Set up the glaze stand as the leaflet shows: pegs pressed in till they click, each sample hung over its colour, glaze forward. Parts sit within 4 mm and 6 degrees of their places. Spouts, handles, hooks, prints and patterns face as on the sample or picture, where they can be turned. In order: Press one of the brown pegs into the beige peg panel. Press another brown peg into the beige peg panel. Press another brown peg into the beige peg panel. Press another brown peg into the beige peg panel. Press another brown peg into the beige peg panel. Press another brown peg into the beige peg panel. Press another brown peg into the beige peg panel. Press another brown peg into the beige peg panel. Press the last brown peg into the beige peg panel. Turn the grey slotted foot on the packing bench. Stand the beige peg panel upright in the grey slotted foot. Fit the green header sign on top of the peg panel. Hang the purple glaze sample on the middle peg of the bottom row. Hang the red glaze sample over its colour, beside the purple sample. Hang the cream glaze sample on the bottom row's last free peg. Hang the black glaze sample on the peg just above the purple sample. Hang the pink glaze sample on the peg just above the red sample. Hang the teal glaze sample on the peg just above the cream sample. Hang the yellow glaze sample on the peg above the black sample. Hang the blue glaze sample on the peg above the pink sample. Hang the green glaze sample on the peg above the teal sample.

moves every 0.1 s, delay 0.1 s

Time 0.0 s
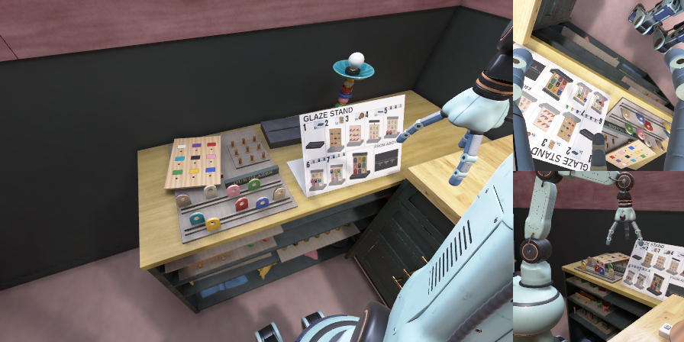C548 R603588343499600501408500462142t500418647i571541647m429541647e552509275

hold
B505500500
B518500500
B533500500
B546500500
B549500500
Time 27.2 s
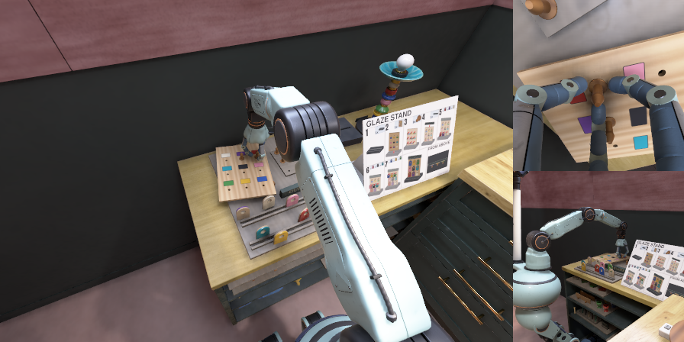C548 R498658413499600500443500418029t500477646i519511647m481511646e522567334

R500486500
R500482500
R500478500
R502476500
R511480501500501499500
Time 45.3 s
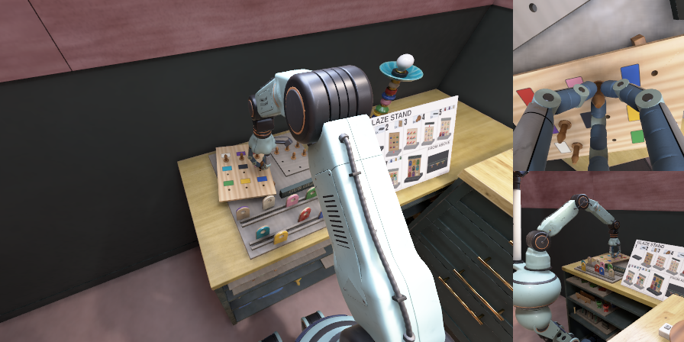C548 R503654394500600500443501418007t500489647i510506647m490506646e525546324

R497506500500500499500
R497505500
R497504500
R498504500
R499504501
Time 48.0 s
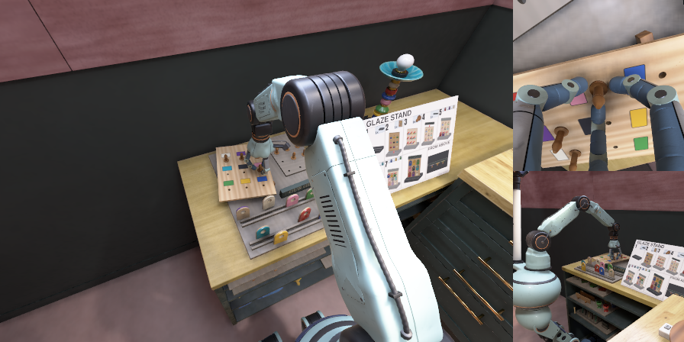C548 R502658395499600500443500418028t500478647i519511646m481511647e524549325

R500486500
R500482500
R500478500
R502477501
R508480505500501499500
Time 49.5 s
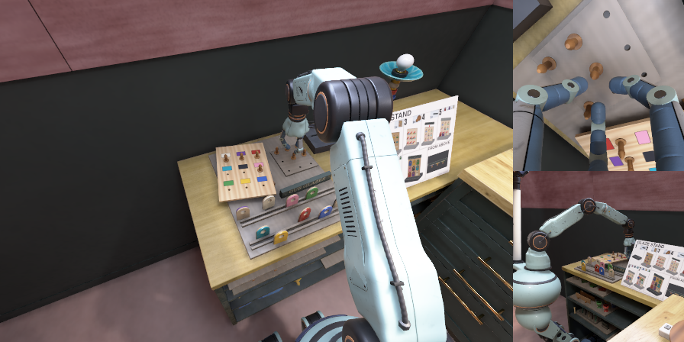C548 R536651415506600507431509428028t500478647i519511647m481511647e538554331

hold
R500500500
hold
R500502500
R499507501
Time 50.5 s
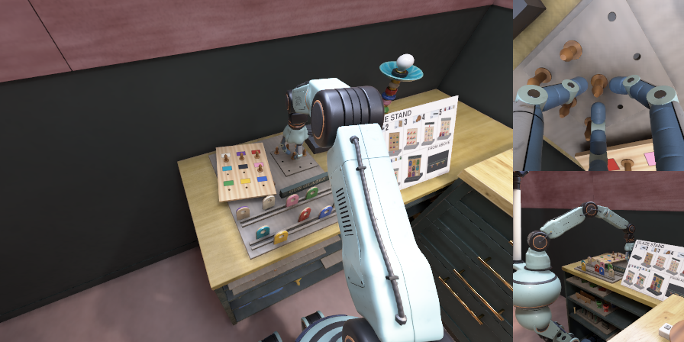C548 R537660416507599507430510429028t500478647i519511647m481511647e539559334

R501507500
R500504500
hold
hold
hold
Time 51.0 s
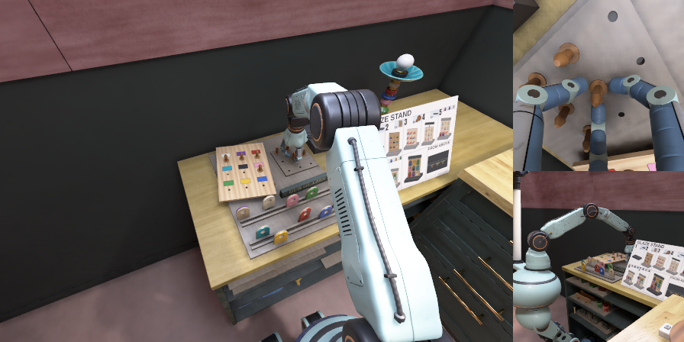C548 R537663416507599508430510429028t500478647i519511647m481511647e539561335

Rt500505500i496497500m505498500
hold
Rt500505500i495497500m505497500
Rt500505500i495497500m505497500
Rt500505500i495497500m505497500
Rt500505500i495497500m505497500
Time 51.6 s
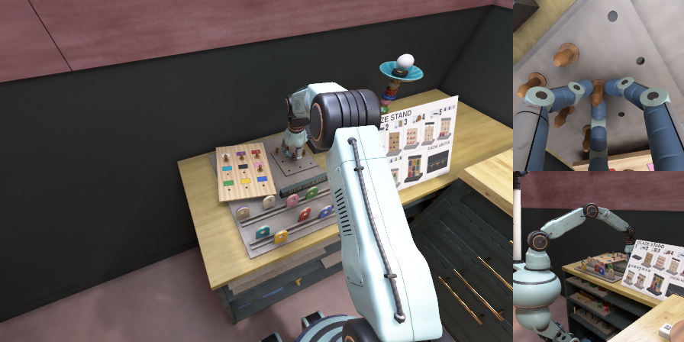C548 R537663416507599508430510429014t500485647i513508647m487508647e539561335

Rt500505500i495497500m505497500
Rt500500499i497498500m503498500
Rt500503498i495497497m505497497
Rt500505497i493496495m506496495
Ri494497496m506497496
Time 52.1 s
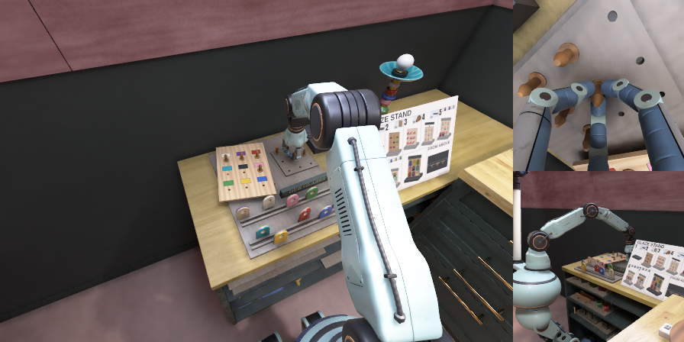C548 R537663416507599507430510429008t500487647i510505647m490505647e539561335

hold
hold
R500498500
R500495500
R500491500
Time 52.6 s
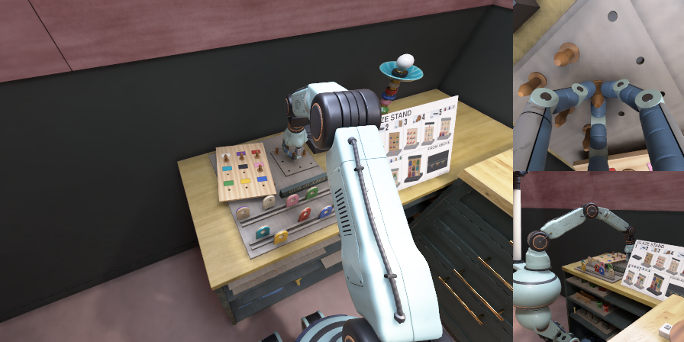C548 R537662416507599507430510429007t500488646i510506647m490505647e539560335

R500488500
R499484500
R497481498499499500500
R486482489499498501500
R474486478498497501500
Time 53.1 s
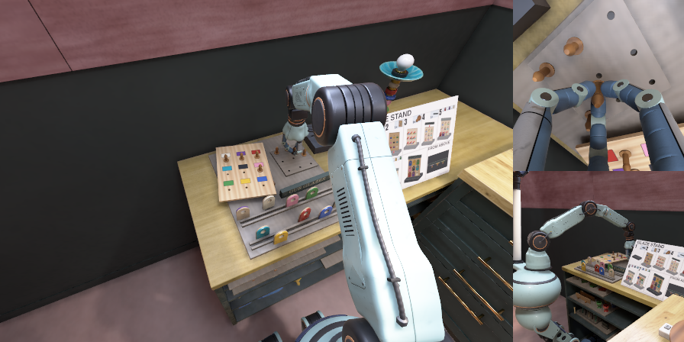C548 R535654415506600507431510429007t500488646i510506647m490505647e538557333

R465488466498495502500
R461490459497494502500
R460490453497494503500
R463492451497494503500
R470494453497494502500
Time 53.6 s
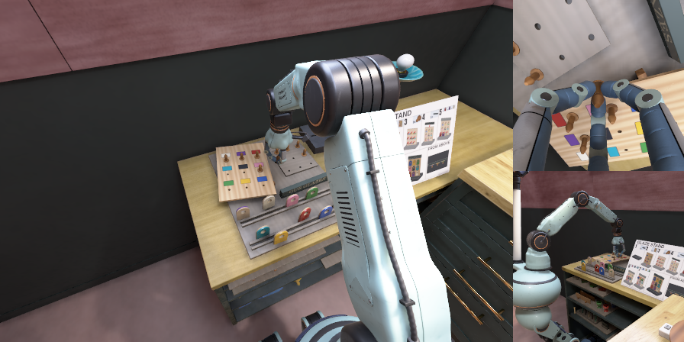C548 R516648394502600504438504422007t500488646i510506647m490505647e531541322

R476497457496495502500
R483501467497497501500
R490505478498498501500i495496497
R495509490
R499511497
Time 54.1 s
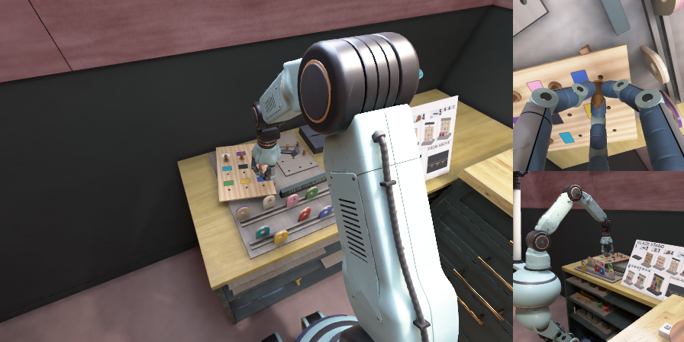C548 R506649376500600500443500418007t500488646i510506647m490505647e527532312

R500508500
hold
hold
hold
R501505500
R501509501
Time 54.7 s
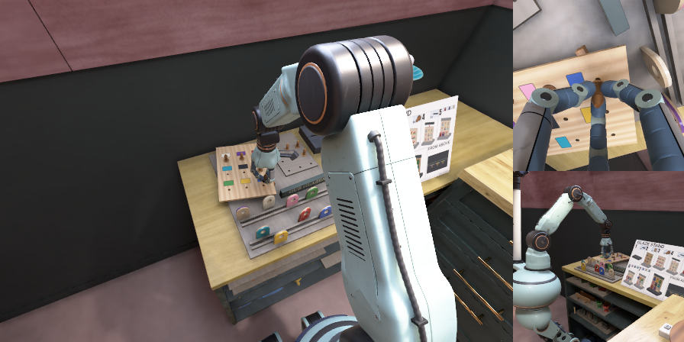C548 R506651376500600500443500418007t500488646i510506647m490505647e527533313

R500510501
R498508500
R497506500
R497505500
R497504501
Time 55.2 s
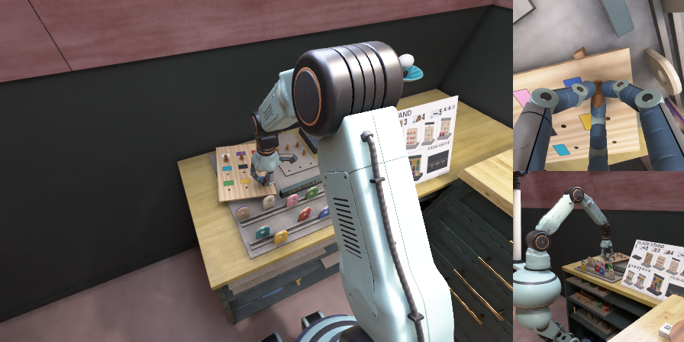C548 R506656376500600500443500418007t500488646i510506647m490505647e526535315

R498504501
hold
R500502501
R501502499i496495497
R501502498
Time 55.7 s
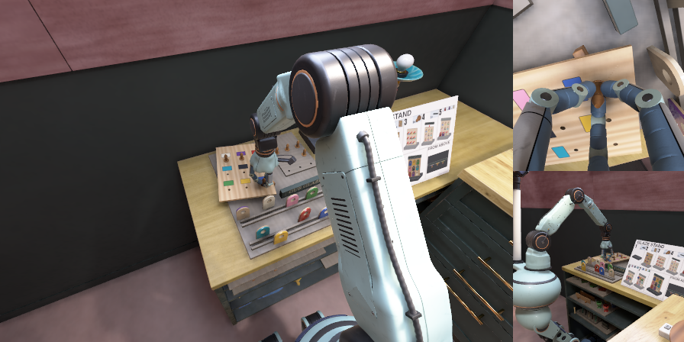C548 R505657376500600500443500418007t500488646i510506647m490506647e525536316

R501502498
R501504499
R500505500
R500506500
R500506500
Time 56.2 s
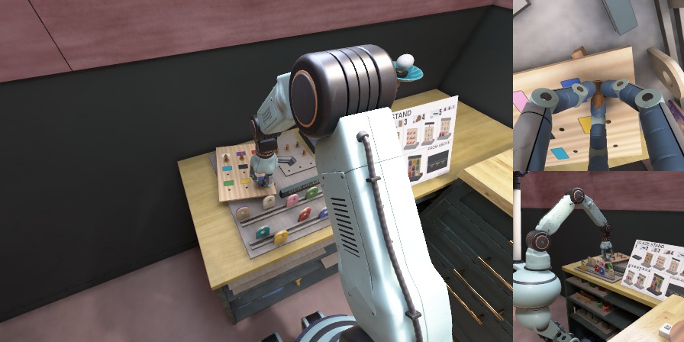C548 R505658376500600500443500418007t500488646i510505646m490505646e525537316

R500507500
R500510500
R500511500m504498498
R500512499i494498498m505497498
hold
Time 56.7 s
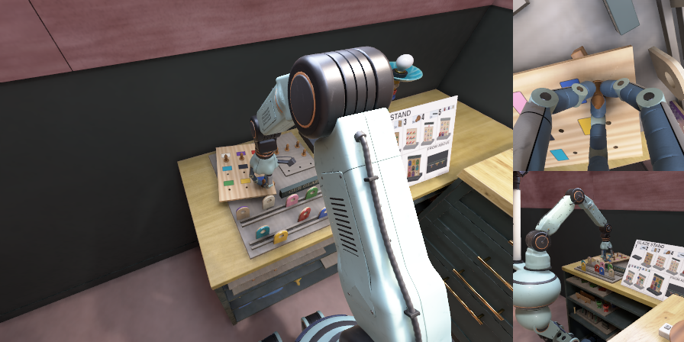C548 R505659377499600500443500418007t500488646i511504645m491505645e525537317

hold
R501508500t500502499i497499499m503499499
R501505500t500500501i500499500m501500500
R500503500t500498500i502501500m498501500
R500501499t500496500i504502500m496502500
R500500499t500491500i508505501m491505501
R500499500t500491500i508505501m490506501
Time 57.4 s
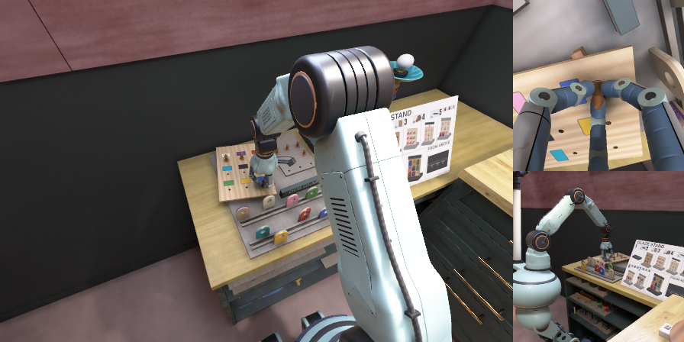C548 R505659376500600500443500418009t500486647i511505645m490505645e525537316

Rt500495500i505504501m494504501
R500498500
R500496500
R500492500
R500486500
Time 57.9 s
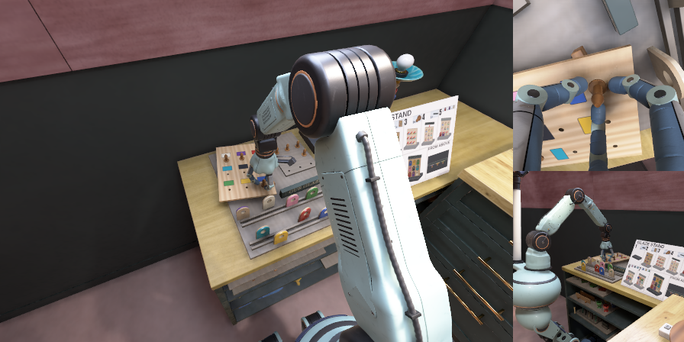C548 R505658376500600500443500418028t500478647i519510646m481511646e525536316

R500482500
R500478500
R501476501
R505480508500501500500
R509485517500502499500
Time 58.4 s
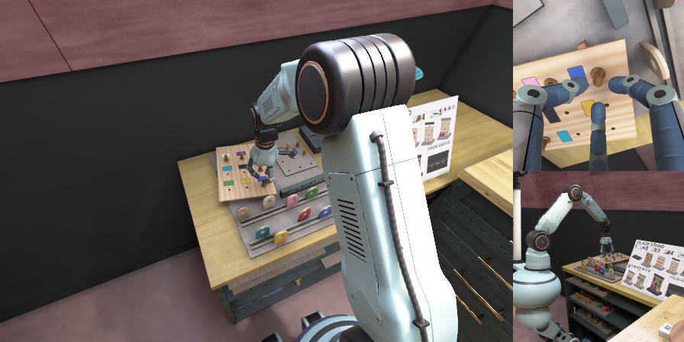C548 R505648376500600500443500418028t500478647i519510646m481511646e527532312

R518494530501504499500
R526501541502505499500
R533504546502506498500
R536505545502506498500
R539506542503507498500
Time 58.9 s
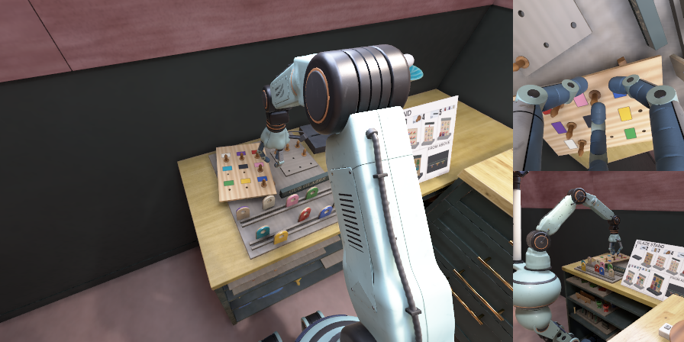C548 R516644393502600502437502422028t500478647i519510646m481511646e531538319

R541506539503507498500
R544506536503506498500
R544507533503506498500
R540508526502506498500
R532508519502504498500
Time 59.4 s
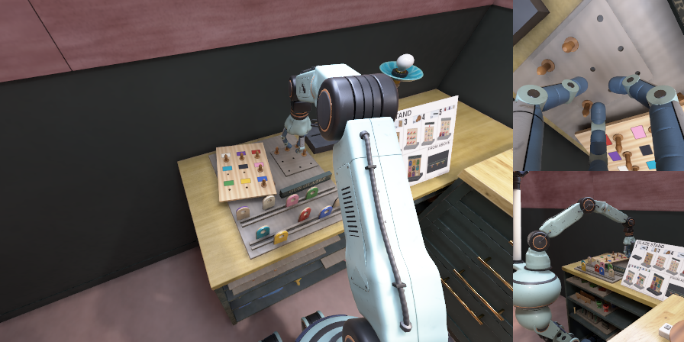C548 R539648415505600505428507431028t500478647i519510646m481511646e540553331

R520512512
R508515505501501499500
R502511501
hold
hold
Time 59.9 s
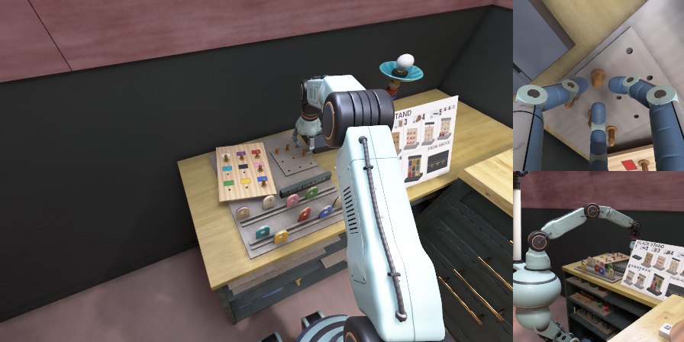C548 R548654420507600506426510434028t500478647i519510646m481511646e544561335

hold
hold
R499506501
R499513502
R500516502
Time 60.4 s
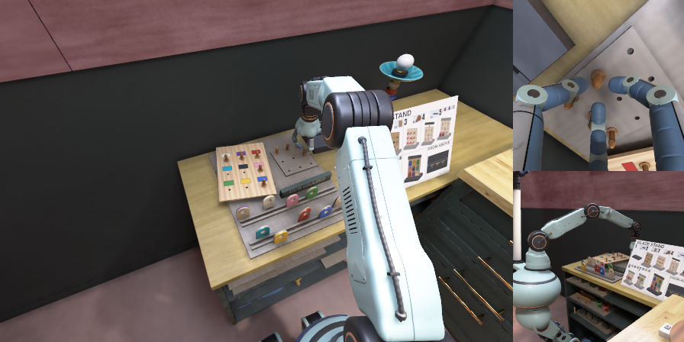C548 R548655421507600507426510434028t500478647i519510646m481511646e544561336

R501515502
R501512501
R500510500
R500508500
R500505500
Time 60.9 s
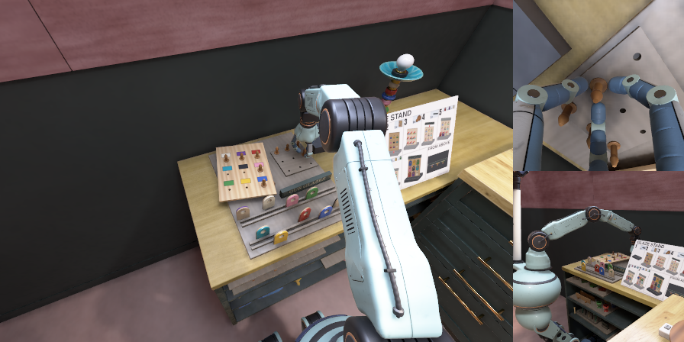C548 R548662421507600507426510434028t500478647i519510646m481511646e544565337

hold
R500500500
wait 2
Rt500505500i496498500m504498500
hold
Rt500505500i496498500m504498500
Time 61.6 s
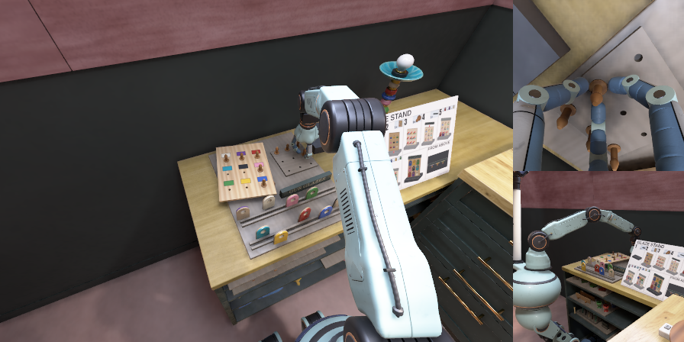C548 R548663421507599507426510434024t500480647i518510647m482510647e544566338

Rt500505500i496498500m504498500
Rt500505500i496498500m504498500
Rt500505500i496498500m504498500
Rt500505500i496498500m504497500
Rt500500499i496498500m504497500
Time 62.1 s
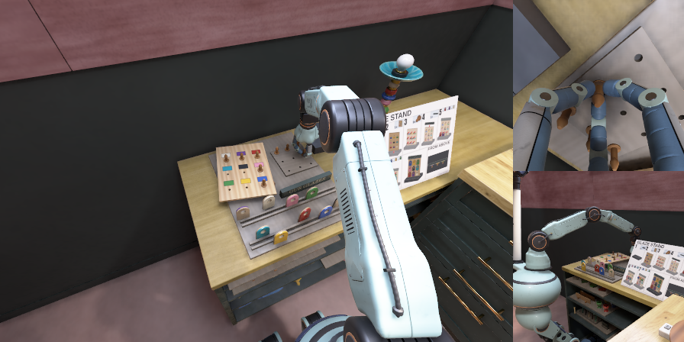C548 R548663421507599507426510434011t500488647i512507647m488507647e544566338

Rt500499500i495497500m504497500
Rt500503498i497498498m503499498
Rt500508497i495497496m505498496
hold
Rt500506498m505497497
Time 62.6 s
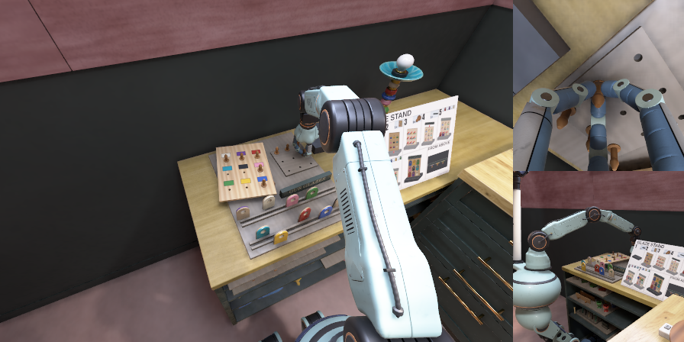C548 R548663421507599507426510434007t500489646i510506647m490506646e544566338

Ri495496497
hold
Rt500504498
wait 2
R500498500
R500495500
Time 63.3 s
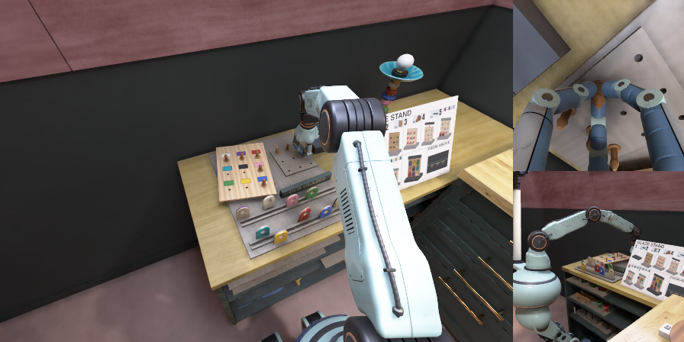C548 R548663421508599507426510434007t500489646i510506646m490506646e544566338

R500491500
R499488499
R499484499
R495481499
R481483496499497501500
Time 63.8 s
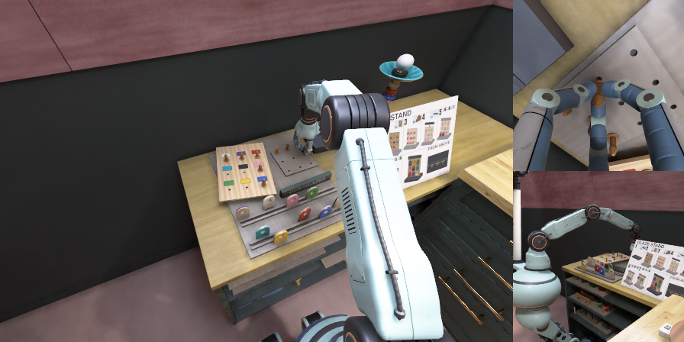C548 R548657421507599507426510434007t500489646i510506646m490506646e544563336

R464488491498493501500
R450491486498491501500
R443493481498490502500
R440493477498489502500
R442494475497489502500
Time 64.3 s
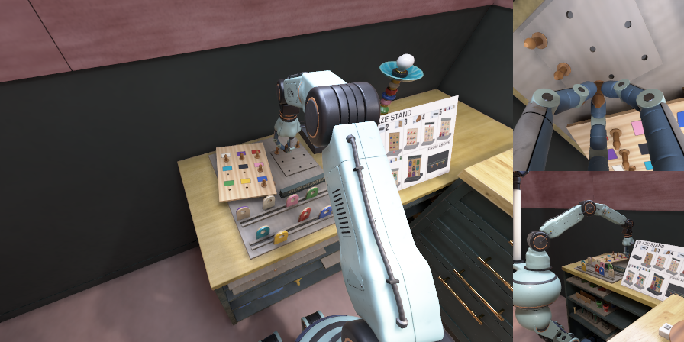C548 R525651414504600505436507424007t500489646i510506646m490506646e535556332

R442494472497489502500
R445494470497489502500
R449494469497489502500
R456496471498490502500
R467500477498493502500
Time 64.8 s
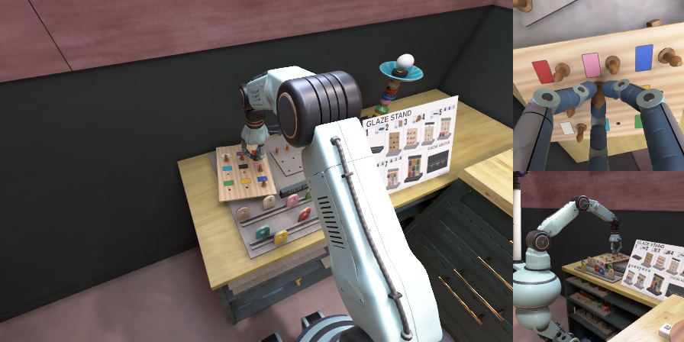C548 R495647398501600501453501412007t500489646i510506646m490506646e522548325

R479505484498495501500
R490510492
R497511498
R500508500
hold
